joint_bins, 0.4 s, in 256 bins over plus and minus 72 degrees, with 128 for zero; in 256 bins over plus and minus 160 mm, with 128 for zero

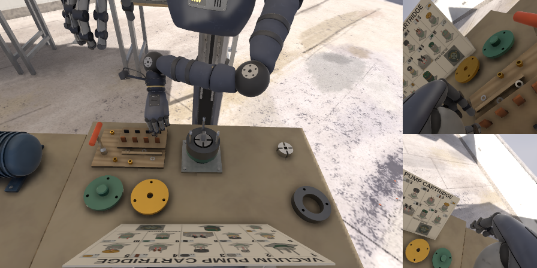R joints 105 33 -75 111 -106 98 -106, 510 -85 1316, 0 0 -100, 100 0 0, 96, tips 15 -12 123, 21 106 124, 4 106 125, -13 107 122, -28 104 102. L joints 57 -5 -103 94 22 -106 114, 397 -92 920, 4 10 -99, -97 -25 -7, 5, tips 15 -33 125, 16 -61 126, 6 -44 74, -10 -40 66, -21 -39 59. Torso joints 838. Base. Camera 864 145 1490, -65 -11 -75, -23 97 6

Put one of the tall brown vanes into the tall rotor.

128 128 128 128 128 128 128 255 128 128 128 128 128 128 128 128 128 128 128 128 128 128 128 120 128 131 122 119 129 123 13 128 128 128 128 128 128 128 128 128 128 128 128 128 128 128 129 128 128 128
